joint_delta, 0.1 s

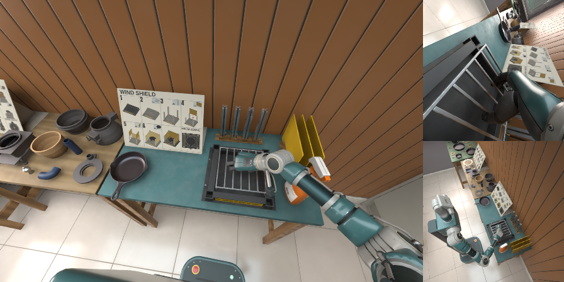R joints 32 39 -57 93 68 -44 -66, 513 -59 877, 39 1 -92, -3 100 0, 67, tips 15 5 124, 24 86 125, 6 88 125, -10 43 56, -22 42 50. Torso joints 845. Base. Camera 128 8 1559, 60 10 -79, 17 -99 0

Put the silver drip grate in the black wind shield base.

R498500500503491502507485t500519499i500491500m500490499r500500500l500500500 B500500500
